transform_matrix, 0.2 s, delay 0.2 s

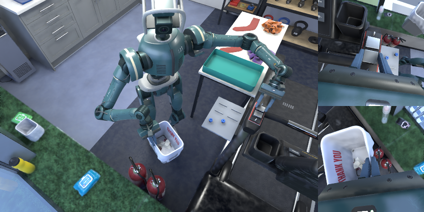R 437 -271 1024, 47 4 -88, 8 -100 0, 5. L 567 323 1130, 32 -58 -75, -88 -48 0, 41. Base. Camera 807 -414 1990, -50 24 -83, 46 89 -2
right matrix: 0.877 0.082 0.474 0.437 0.073 -0.997 0.038 -0.271 0.475 0.001 -0.880 1.024; gripper: 0.005
left matrix: 0.361 -0.875 0.323 0.567 -0.652 -0.484 -0.584 0.323 0.667 0.000 -0.745 1.130; gripper: 0.041
base: 0.000 0.000 0.000

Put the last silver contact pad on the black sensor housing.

right matrix: 0.876 0.082 0.475 0.437 0.071 -0.997 0.041 -0.270 0.476 -0.002 -0.879 1.025; gripper: 0.004
left matrix: 0.365 -0.875 0.319 0.567 -0.657 -0.485 -0.578 0.322 0.660 0.002 -0.751 1.130; gripper: 0.051
